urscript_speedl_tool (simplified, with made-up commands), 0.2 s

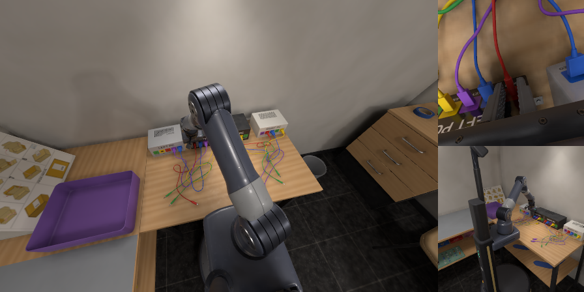R -150 717 552, -3 99 14, -98 0 -21, 21. Base. Head -12 53. Camera 770, 0 80 61, 100 0 0

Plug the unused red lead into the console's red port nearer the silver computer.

speedl(in_tool([0.002, 0.002, -0.005, 0.00, 0.00, 0.00]), a=5)
rq_move(207)
set_base([0.000, 0.000, 0.00])
set_head([0.00, 0.00])
